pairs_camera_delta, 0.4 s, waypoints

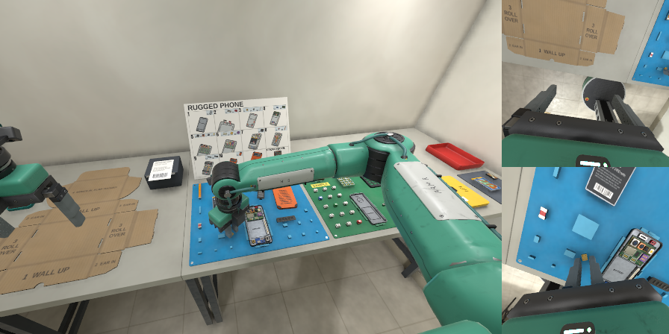R -58 194 602, 0 78 63, 67 -46 58, 16. L -390 107 369, 0 78 62, 98 -12 15, 110. Base. Camera 550, 0 -78 -62

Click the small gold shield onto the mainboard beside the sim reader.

R: position x=-1 y=+6 z=+5 rotation rx=+0.0 ry=+0.1 rz=+0.1 grip=-1 | L: position x=+0 y=+0 z=+0 rotation rx=+0.0 ry=+0.0 rz=+0.1 | base forward=+0 left=+0 turn_left=+0.0
